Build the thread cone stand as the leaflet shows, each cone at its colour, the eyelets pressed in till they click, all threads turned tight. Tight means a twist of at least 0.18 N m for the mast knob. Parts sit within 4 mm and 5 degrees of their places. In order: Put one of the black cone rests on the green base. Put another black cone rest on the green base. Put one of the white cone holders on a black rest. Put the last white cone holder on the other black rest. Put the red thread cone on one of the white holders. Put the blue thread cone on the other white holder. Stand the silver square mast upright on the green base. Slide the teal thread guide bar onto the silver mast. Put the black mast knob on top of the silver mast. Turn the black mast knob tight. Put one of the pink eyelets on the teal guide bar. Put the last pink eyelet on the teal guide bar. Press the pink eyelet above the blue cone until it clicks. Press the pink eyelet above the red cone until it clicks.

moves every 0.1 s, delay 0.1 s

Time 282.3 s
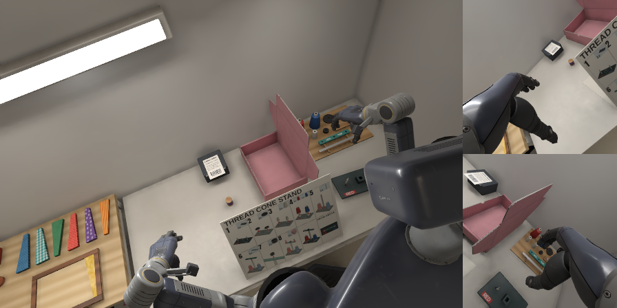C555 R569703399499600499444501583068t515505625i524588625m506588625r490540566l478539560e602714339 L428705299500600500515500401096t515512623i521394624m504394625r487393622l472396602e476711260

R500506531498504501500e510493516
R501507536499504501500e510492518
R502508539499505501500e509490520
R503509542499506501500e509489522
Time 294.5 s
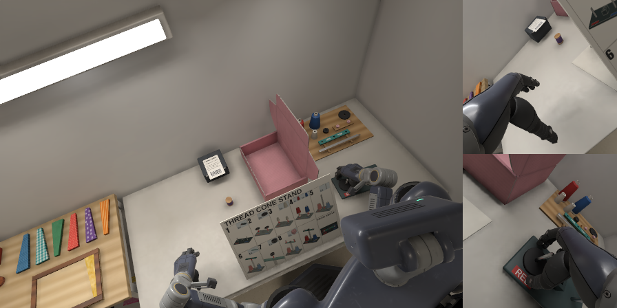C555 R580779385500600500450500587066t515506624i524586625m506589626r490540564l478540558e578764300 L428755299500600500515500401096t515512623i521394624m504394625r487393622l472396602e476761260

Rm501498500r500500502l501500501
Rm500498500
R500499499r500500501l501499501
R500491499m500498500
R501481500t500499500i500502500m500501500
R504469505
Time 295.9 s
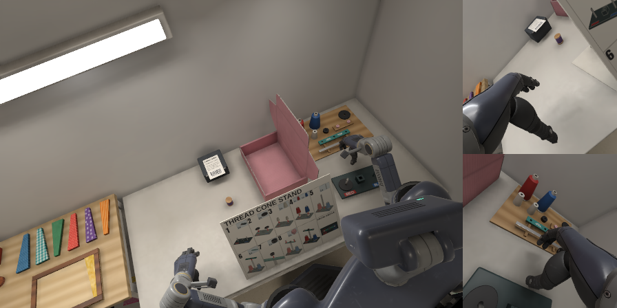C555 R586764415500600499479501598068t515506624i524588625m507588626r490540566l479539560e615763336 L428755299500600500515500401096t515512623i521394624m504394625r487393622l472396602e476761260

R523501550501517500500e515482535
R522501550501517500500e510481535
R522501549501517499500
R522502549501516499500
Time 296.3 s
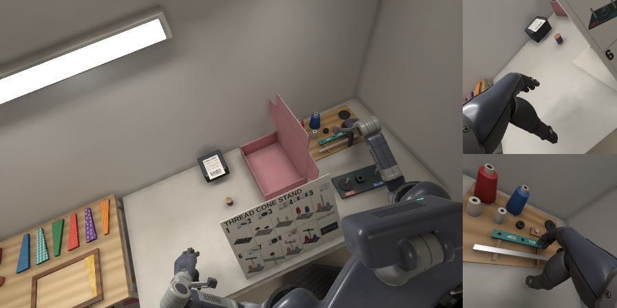C555 R590764438500600499504501600068t515506624i524588625m507588626r490540566l479539560e620754353 L428755299500600500515500401096t515512623i521394624m504394625r487393622l472396602e476761260

R522502549501516500500
R523501549501517500500
R522501548501517499500
R521502546501516499500
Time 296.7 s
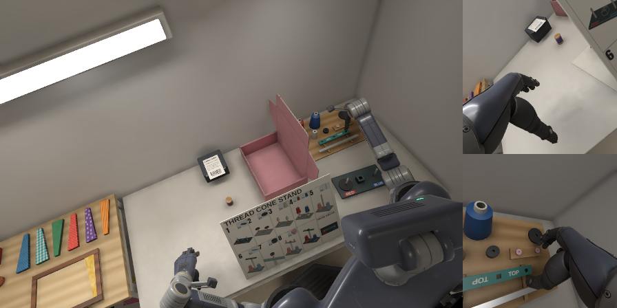C555 R595765461500600499528501596068t515506624i524588625m507588626r490540566l479539560e616743369 L428755299500600500515500401096t515512623i521394624m504394625r487393622l472396602e476761260

R520503542501514499500
R515504531501511500500
R509505519501507500500
R505505508501503499500
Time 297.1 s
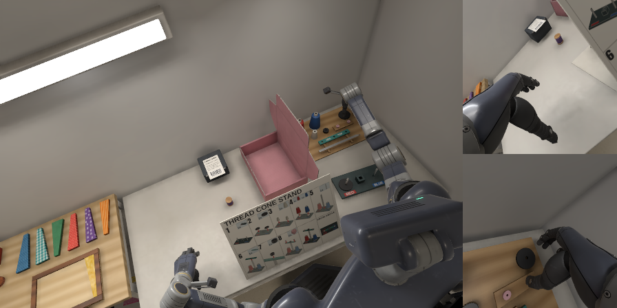C555 R599766482499600499549501587068t515506624i524588625m507588626r490540566l479539560e606725384 L428755299500600500515500401096t515512623i521394624m504394625r487393622l472396602e476761260

hold
hold
hold
hold
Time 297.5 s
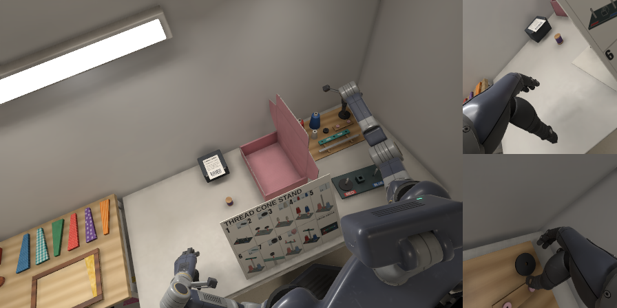C555 R600767483500600500550500587068t515506624i524588625m507588626r490540566l479539560e605725384 L428755299500600500515500401096t515512623i521394624m504394625r487393622l472396602e476761260

hold
R501507498
R501515498
R501522498500501500500
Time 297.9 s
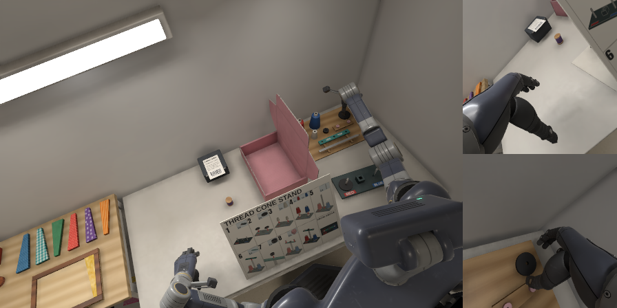C555 R600769483500600500550500587068t515506624i524588625m507588626r490540566l479539560e606726383 L428755299500600500515500401096t515512623i521394624m504394625r487393622l472396602e476761260

R500524498t500504500i500495500m500496500
R500523498t500505500i500494500m500495500
R501517499i500494500m500495500
R500509499t500504500i500495500m500495500
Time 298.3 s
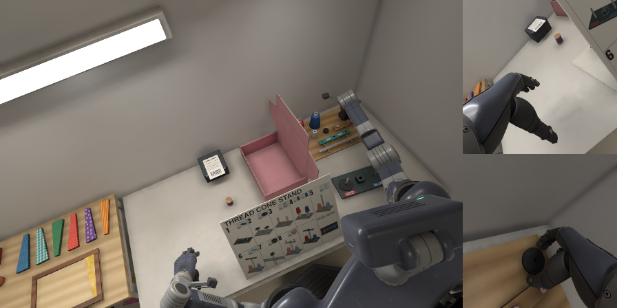C555 R600779483500600500550500586060t515509624i524583625m507585626r490540566l479539560e604728383 L428755299500600500515500401096t515512623i521394624m504394625r487393622l472396602e476761260

Rt500504500i500495500m500495500
Rt500504500i500495500m500495500
R500501498t500499500i499500500m500495500
Ri500501500m500495500
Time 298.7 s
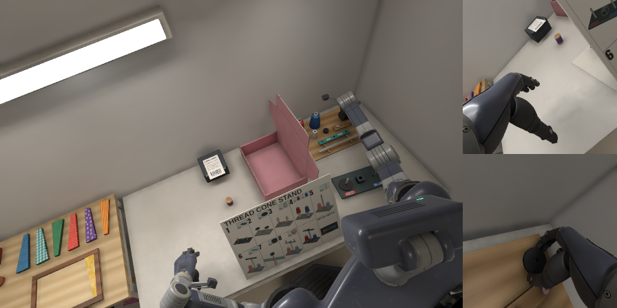C555 R600780483500600500550499586054t515511624i524579625m507580625r490540566l479539560e603728383 L428755299500600500515500401096t515512623i521394624m504394625r487393622l472396602e476761260

Rm500495500
Rt500504500i500498500m500498500
Rt500511500i500495500m500496499r500500498l500500498
Rt501517498i499492499m499493498r500500497
Rt501518498i499492499m499491498l501500497
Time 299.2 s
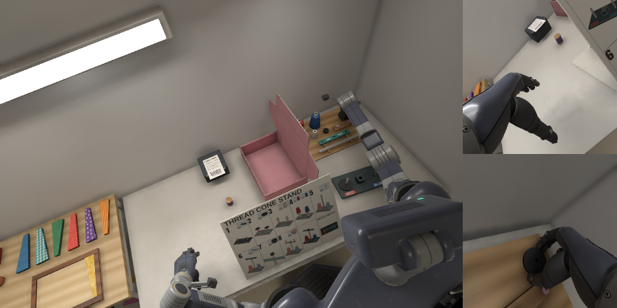C555 R600780483500600500550500586051t515512625i524578625m506578625r490540564l479539558e604728382 L428755299500600500515500401096t515512623i521394624m504394625r487393622l472396602e476761260

R500500498t501519497i499491499m500490498r500500497
R500492499i499490499r500500497l501501497
R501481499
R500466498r500500497l500500498e508492502
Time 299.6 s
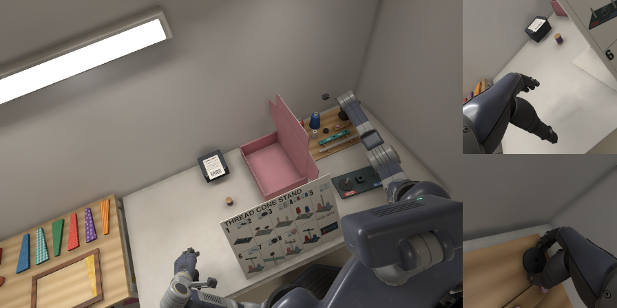C555 R600779483500600500550500586050t515513624i524578625m506577625r490540561l479539556e604728382 L428755299500600500515500401096t515512623i521394624m504394625r487393622l472396602e476761260

R500457494l500500498
R499459480r500501497l500500498
R498469465
R497483453r500501498l500501498
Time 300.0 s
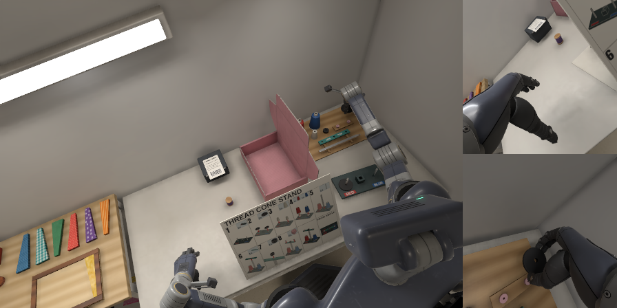C555 R601762478500600501550499586050t515513624i524578625m507577625r490540558l479540553e609728382 L428755299500600500515500401096t515512623i521394624m504394625r487393622l472396602e476761260

R496494448
R496500446e510531466
R496500446r499501499l500501499e508527466
R496500445499500501500
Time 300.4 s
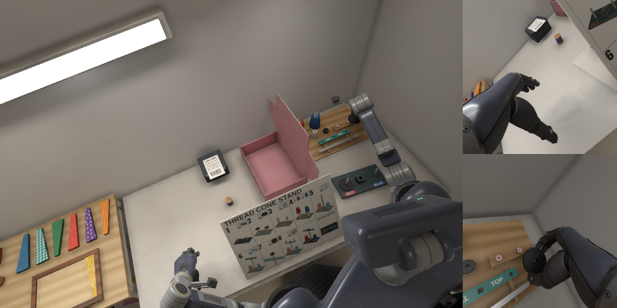C555 R604759456500600501550499586050t515513624i524578625m507577625r490541557l478541551e617742369 L428755299500600500515500401096t515512623i521394624m504394625r487393622l472396602e476761260

R496500445
R496500446r500502499
R496500446
R496501446e491520466
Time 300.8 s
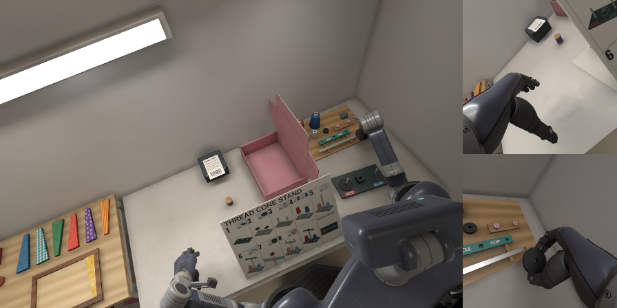C555 R607759433500600501550499586050t515513624i524578625m507577625r490543556l478542551e620753354 L428755299500600500515500401096t515512623i521394624m504394625r487393622l472396602e476761260

R496501446e488518465
R496500446
R496500446
R496500450498500500500
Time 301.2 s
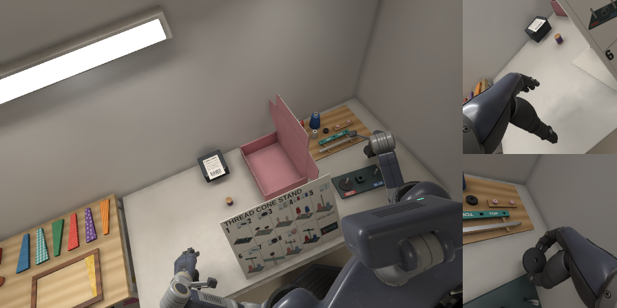C555 R609759410500600501550500586050t515513624i524578625m507577625r490543555l478542551e617762337 L428755299500600500515500401096t515512623i521394624m504394625r487393622l472396602e476761260

R497501457
R498505470
R499508483
R500505492
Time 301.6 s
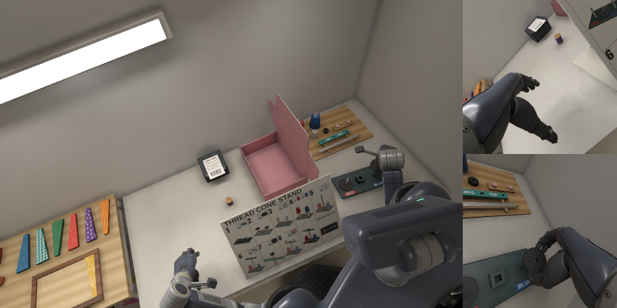C555 R611760394500600500550500586050t515513624i524578625m507577625r490543555l478542551e607767322 L428755299500600500515500401096t515512623i521394624m504394625r487393622l472396602e476761260

hold
L501499499
hold
hold
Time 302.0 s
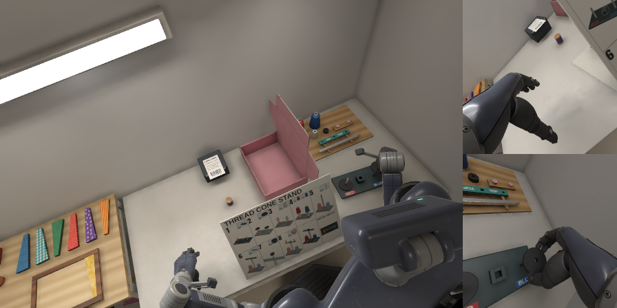C555 R611761393500600499550501586050t515513624i524578625m507577625r490543555l478542551e604768320 L428755299500600500515500401096t515512623i521394624m504394625r487393622l472396602e476761260

hold
R500504499
R500508499501500500500
R500509499
R500509499
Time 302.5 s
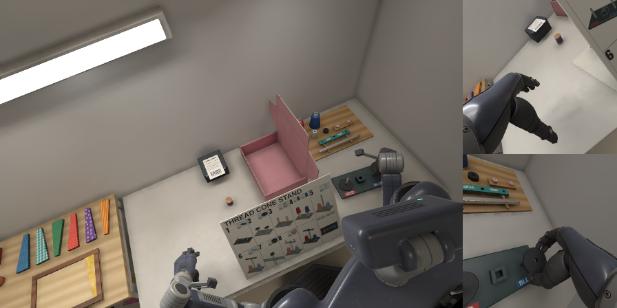C555 R611763393500600500550500586050t515513624i524578625m507577625r490543555l478542551e601768318 L428755299500600500515500401096t515512623i521394624m504394625r487393622l472396602e476761260

R500512499
R500516499
R500522499
R501527500
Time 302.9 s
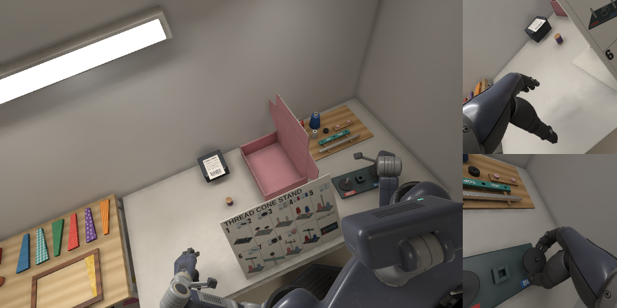C555 R611768393500600500550500586050t515513624i524578625m507577625r490543555l478542551e595768312 L428755299500600500515500401096t515512623i521394624m504394625r487393622l472396602e476761260

R500524500
R501517499t500514499i500493499m500493499
R501509499t500505500i500498500m500498500
R501502499t500499500i500501500m500501500
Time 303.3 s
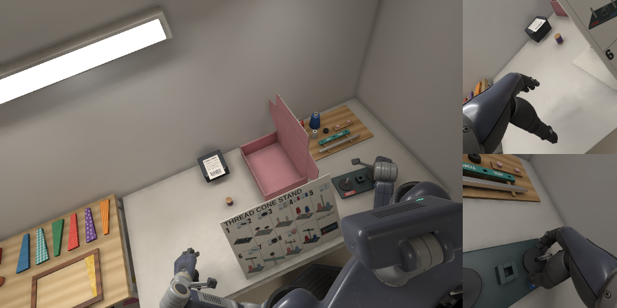C555 R611778393500600500550500586050t515512624i524578625m507577625r490543555l478542551e585767305 L428755299500600500515500401096t515512623i521394624m504394625r487393622l472396602e476761260

Rt500498500i500503500m500502500
Rt500497500i500504500m500503500
Rt500496500i500504500m500504500
Rt500495500i500506500m500509500r500498504l500499504
Rt500498500m500509500l500499503
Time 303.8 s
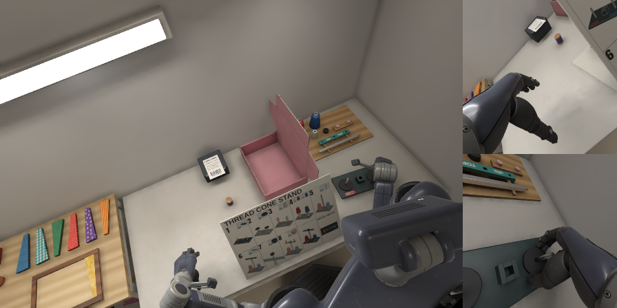C555 R611779393500600500550500586059t515508625i524583625m507581625r490543556l478541551e584766305 L428755299500600500515500401096t515512623i521394624m504394625r487393622l472396602e476761260

Rm500505500r500498507l501498506
Rt500501500m500501500r500499504l500500503
Rm500499500l500500503
Rr500500502l500500502
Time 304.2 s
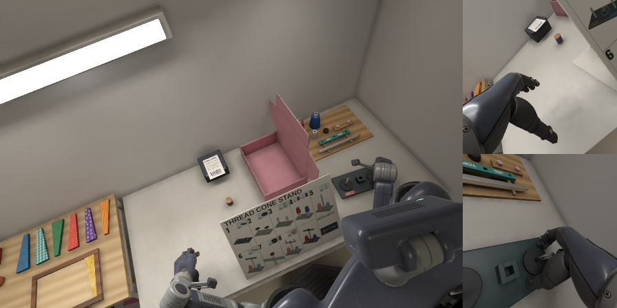C555 R611779393500600500550500586066t515506625i524586625m507588625r490541562l478540556e584766305 L428755299500600500515500401096t515512623i521394624m504394625r487393622l472396602e476761260

Rr500500502
Rm500499500r500500502
Rr500500502l501500501
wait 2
R501491499l500499501
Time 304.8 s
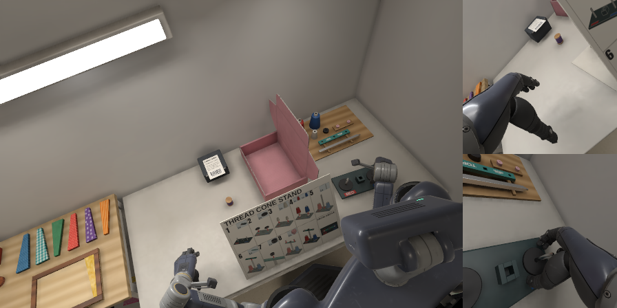C555 R611779393500600500550500586065t515507625i524586625m507587625r490541566l479540559e584766305 L428755299500600500515500401096t515512623i521394624m504394625r487393622l472396602e476761260

R500481500t500504500i500496500m500496500
R499469502500499500500t500511500i500488500m500488500
R497463504500497500500t500511500i500488500m500488500
R493472509501491499500t500501500i500499500m500499500
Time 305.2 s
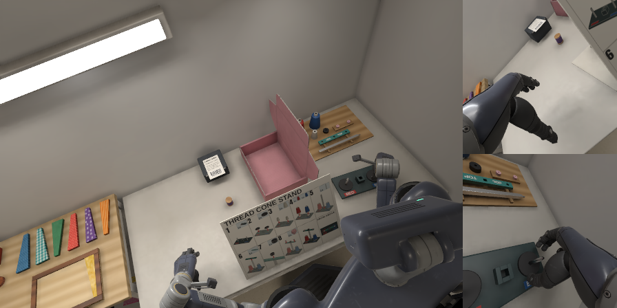C555 R610769394500600500550500587051t515513625i524579626m507579626r490541566l478539560e592768310 L428755298500600500515500401096t515512623i521394624m504394625r487393622l472396602e476761260

R489486514501485498500t501507499i499497499m500497499r500500499l501501499
R486495516501482497500t500503500i500498500m500497500r500499500l501500500
R485498517502482497500t500504500i500496500
R485499518502482497500t500503500i500498500m500498500
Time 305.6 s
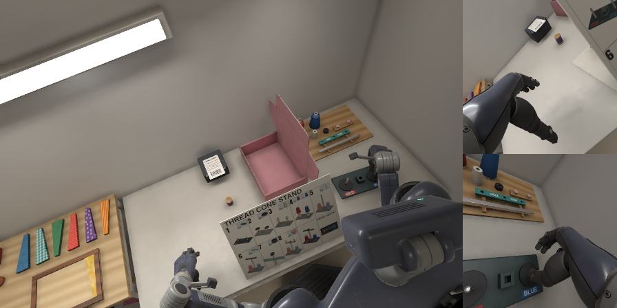C555 R604763399503600503529497596040t515519624i524574625m507574625r490540566l479539560e602768318 L428755299500600500515500401096t515512623i521394624m504394625r487393622l472396602e476761260

R485499518502482497500t501511498i499494499m500495498r500501498l500500498
R485499518502482498500t499500500i500499500m499500500r500501500l500501500
R485499518501482498500t500497500i500501500m500501500r500500501
R485499518501482497500m500503501l500500501
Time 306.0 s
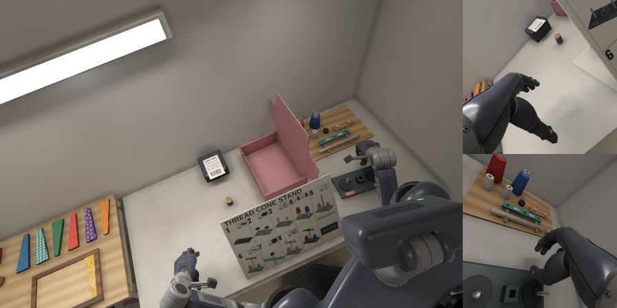C555 R596763406506600507502493600033t515524624i523571625m506572625r490541565l479539559e605767322 L428755299500600500515500401096t515512623i521394624m504394625r487393622l472396602e476761260

R485499518502482497500
R485499517502482497500
R486499517502482498500e516495510
R486499518502482498500
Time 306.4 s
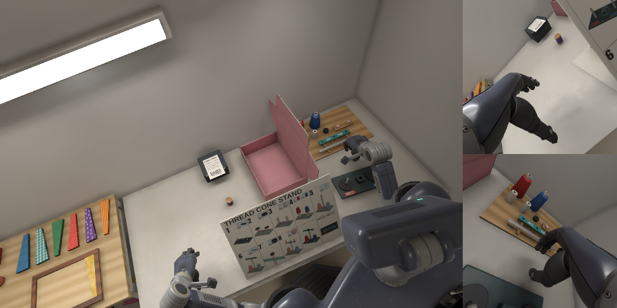C555 R587762413508599512471491595038t515520624i523573625m506574625r490540566l479539560e611765329 L428755299500600500515500401096t515512623i521394624m504394625r487393622l472396602e476761260

R486499517502482497500
R485499517502482497500
R485499518502482497500
R485498518502482498500
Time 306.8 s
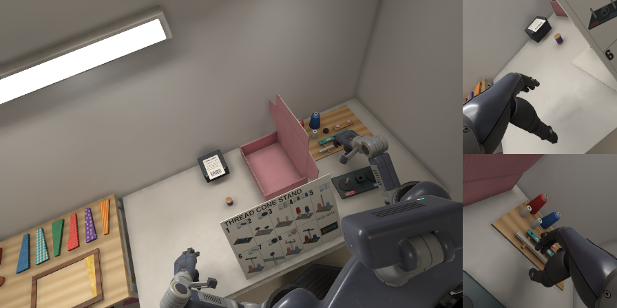C555 R578762420508598517446490583039t515520624i523573625m506574625r490540566l479539560e616762337 L428755299500600500515500401096t515512623i521394624m504394625r487393622l472396602e476761260

R486498517502482498500
R486499517502482497500
R486499517502482497500
R485498518501482497500
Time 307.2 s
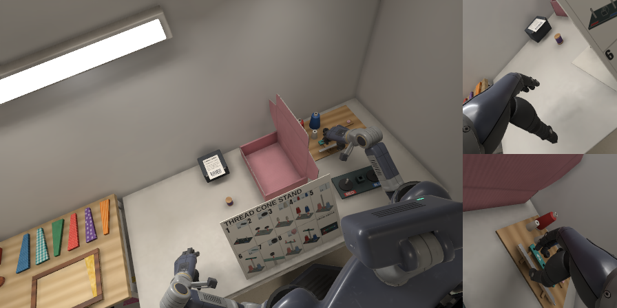C555 R571762426507597522427490568039t515520624i523573625m506574625r490540566l479539560e619759343 L428755299500600500515500401096t515512623i521394624m504394625r487393622l472396602e476761260

R485498518501482498500e513484522
R485499517502482498500
R486500517502482497500
R486499517502482497500
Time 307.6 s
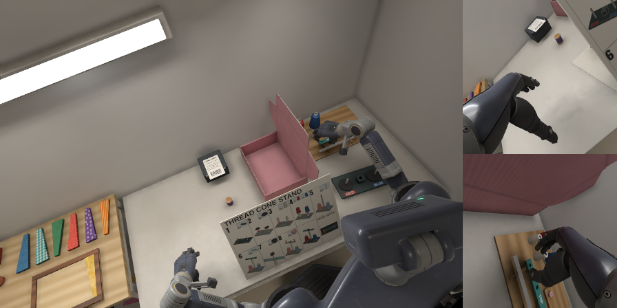C555 R563762433504597526411492545039t515520624i523573625m506574625r490540566l479539560e622752354 L428755299500600500515500401096t515512623i521394624m504394625r487393622l472396602e476761260

R486498517502482497500
R485498518502482497500
R485498518501482498500
R486499517501482498500
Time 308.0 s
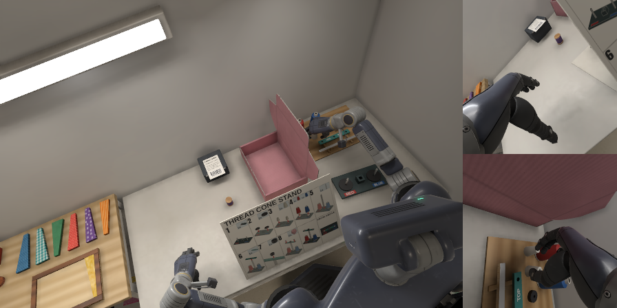C555 R554761441500596529401495515039t515520624i523573625m506574625r490540566l479539560e620743367 L428755299500600500515500401096t515512623i521394624m504394625r487393622l472396602e476761260

R486499517502482497500
R486499517502483497500
R488499515502485497500
R491501510501489498500
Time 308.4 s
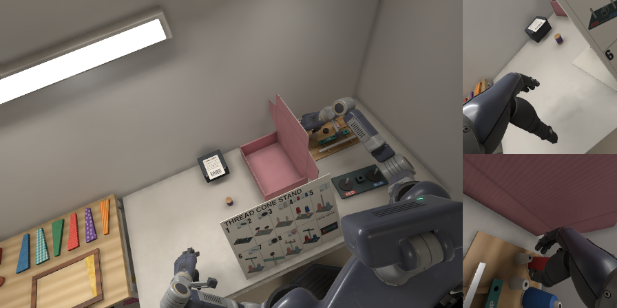C555 R547761446496595531400498492039t515520624i523573625m506574625r490540566l479539560e615737374 L428755299500600500515500401096t515512623i521394624m504394625r487393622l472396602e476761260

R494502506501493499500
R497502502501496500500
hold
hold
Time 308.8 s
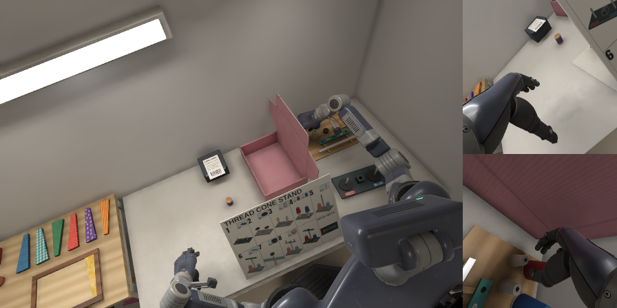C555 R544762449494595532402500482039t515520624i523573625m506574625r490540566l479539560e611733378 L428755299500600500515500401096t515512623i521394624m504394625r487393622l472396602e476761260

R501499499
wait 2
R500507499
R500515499
R500521499e499505497
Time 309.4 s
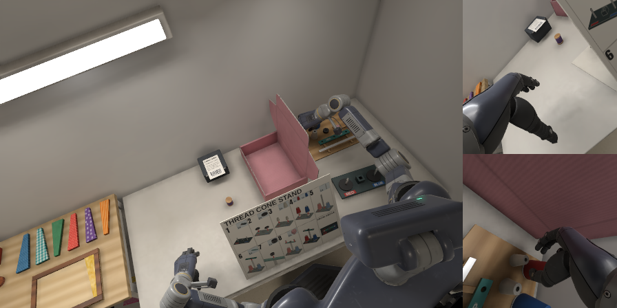C555 R545763449494595532402500482039t515520624i523573625m506574625r490540566l479539560e611734377 L428755299500600500515500401096t515512623i521394624m504394625r487393622l472396602e476761260

R501524500t500504500i500497500m500496500
R501522500i500496500m500495500
R500517499t500504500m500495500
R500509498t500504500i500496500m500495500
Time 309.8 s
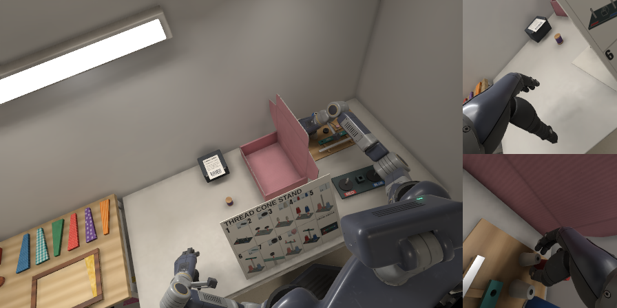C555 R545773449494595532402500482033t515523624i523571625m506571625r490540566l479539560e611736376 L428755299500600500515500401096t515512623i521394624m504394625r487393622l472396602e476761260

Ri500496500m500495500
Rt499503500i500496500m500495500
Rt499503500i500496500m500495500
Rt500503500i500496500m500495500
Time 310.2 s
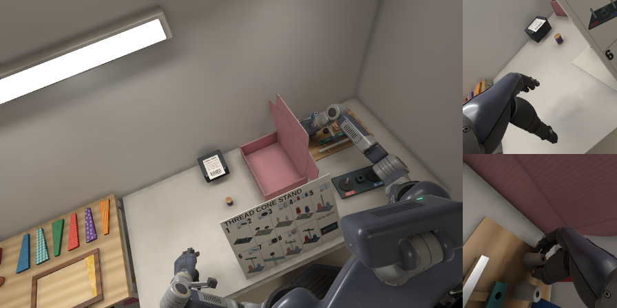C555 R545776449494595532402500482024t515526624i523566625m506565625r490540566l479539560e611737375 L428755299500600500515500401096t515512623i521394624m504394625r487393622l472396602e476761260

Rt500501500i500496500m500499500
Rt500499500i500496500
Rt500503500i500500499m500498499
Rt501509498i500498499m500495498r500501498l500500498
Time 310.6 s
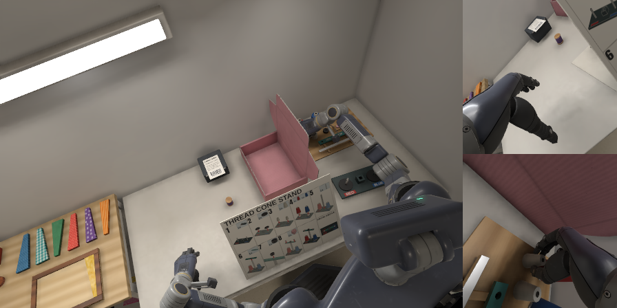C555 R545776449494595532402500483021t515526624i524562625m506563626r490540566l479539560e611737375 L428755299500600500515500401096t515512623i521394624m504394625r487393622l472396602e476761260

Rt501510498r500500497l501500497
Rr500500497
R501493496t501509498i499496499m500495498r500500497l501501497
R503487491m499494498r500500497
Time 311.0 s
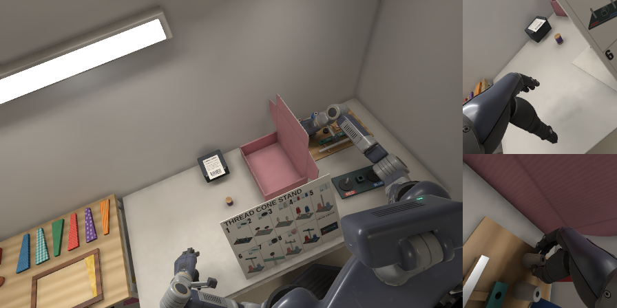C555 R545776449494595532402500483019t515528624i524563625m507562625r490540564l479539557e611737375 L428755299500600500515500401096t515512623i521394624m504394625r487393622l472396602e476761260

R507486478500499499500t501510498i499495499r500500497l500500498
R510488465500498499500t501511497r500500497l500500498
R513488457500497500500t501512497m500494498l500500498
R514488453500497500500t501513496i499494498m500493497r500501497l500501498e517516470
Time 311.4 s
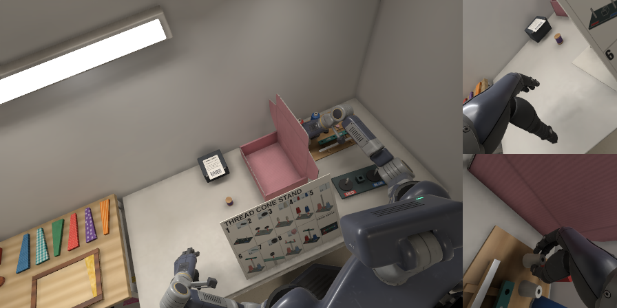C555 R549770441494594532402501481018t515529624i524562625m506561625r490540560l479540554e616741370 L428755299500600500515500401096t515512623i521394624m504394625r487393622l472396602e476761260

R514488452499497500500t501514496i499493498l500501498e515514469
R514488453499497501500e510514469
R514488453499497500500r499501499l500501499e507514469
R514488452499497500500e505514470
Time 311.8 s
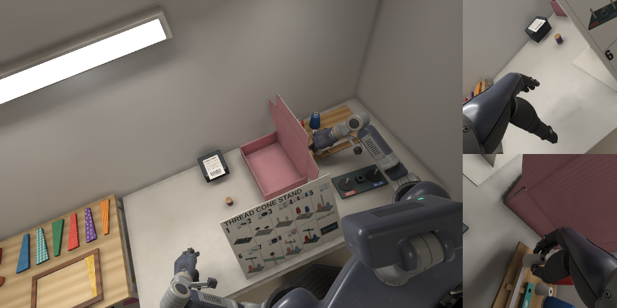C555 R559765422492594532403500477017t515529624i524562625m506561625r491541557l479541552e625748358 L428755299500600500515500401096t515512623i521394624m504394625r487393622l472396602e476761260

R514488452499497500500e502513470
R514488453499497500500r500501499e500512470
R514488453499497500500e498510471
R513488453499497500500
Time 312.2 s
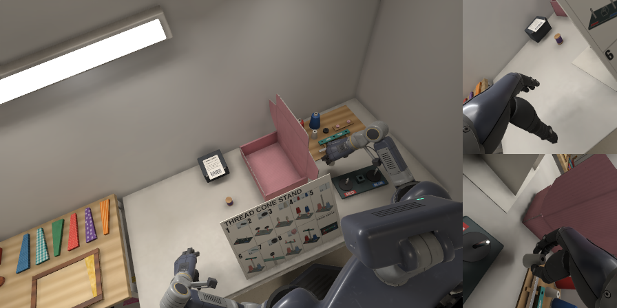C555 R570760401491594532404500473017t515529624i524562625m506561625r490542556l478542551e629755341 L428755299500600500515500401096t515512623i521394624m504394625r487393622l472396602e476761260

R512489457499497500500
R511492463499497500500
R508498474
R505503485
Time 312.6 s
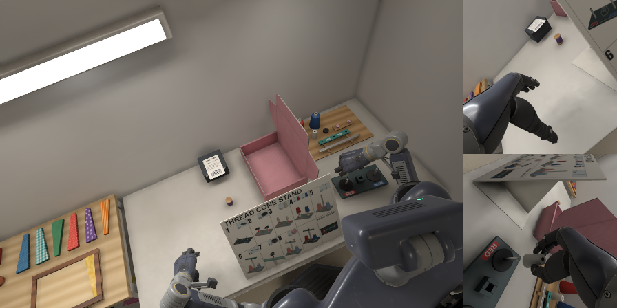C555 R577756387490594531405500469017t515529624i524562625m506561625r490542556l478542551e628758333 L428755299500600500515500401096t515512623i521394624m504394625r487393622l472396602e476761260

hold
R501501498
hold
hold
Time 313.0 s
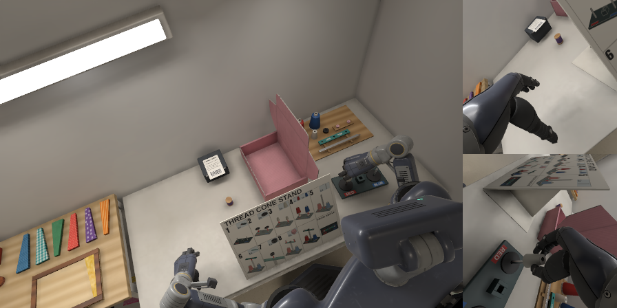C555 R579757383490595531405500469017t515529624i524562625m506561625r490542556l478542551e626760329 L428755299500600500515500401096t515512623i521394624m504394625r487393622l472396602e476761260

R502500501498500501500
R503501503496500502500
R503504502496500501500
R502507501
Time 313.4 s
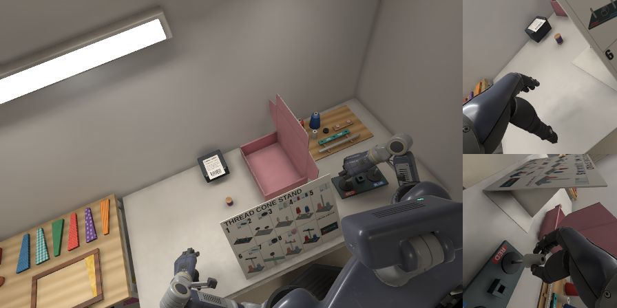C555 R579757384489596527405498469017t515529624i524562625m506561625r490542556l478542551e627759330 L428755299500600500515500401096t515512623i521394624m504394625r487393622l472396602e476761260

R501509500499500500500
R501511499
R501518499
R500525500e484508486
